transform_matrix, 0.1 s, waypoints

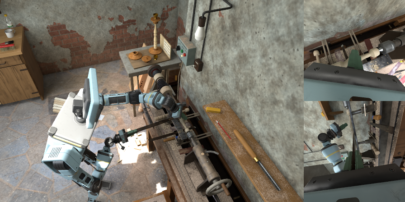R 417 141 1004, 83 55 7, 6 3 -100, 7. L 773 259 1083, 65 6 -76, -8 -99 -15, 0. Base. Camera 711 -892 2450, -11 68 -72, 99 16 -1
right matrix: 0.547 0.065 0.835 0.417 -0.837 0.028 0.546 0.141 0.012 -0.998 0.069 1.004; gripper: 0.007
left matrix: 0.757 -0.082 0.648 0.773 -0.160 -0.985 0.062 0.259 0.633 -0.151 -0.759 1.083; gripper: 0.000
base: 0.000 0.000 0.000

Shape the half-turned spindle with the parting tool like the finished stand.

right matrix: 0.542 0.073 0.837 0.419 -0.840 0.035 0.541 0.142 0.010 -0.997 0.080 1.004; gripper: 0.000
left matrix: 0.757 -0.082 0.648 0.770 -0.160 -0.985 0.063 0.266 0.633 -0.151 -0.759 1.083
